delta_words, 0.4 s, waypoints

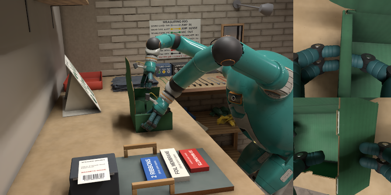R -16 338 1318, -19 93 -30, -22 26 94, 48, tips 0 -33 130, 12 31 130, -12 32 130. L -29 435 1098, -64 76 -11, -17 0 99, 5, tips 0 12 128, 12 -9 130, -12 -10 130. Base. Camera 455, -1 27 96, 100 3 0

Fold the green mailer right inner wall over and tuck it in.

R right 5 down 26 near 45 tipaway 4 cw 1 tipleft 1 close 1t500500500i500500501m500498500 L left 1 down 6 near 1 tipaway 0 close 5t500495498i500507497m500505498 B500500500
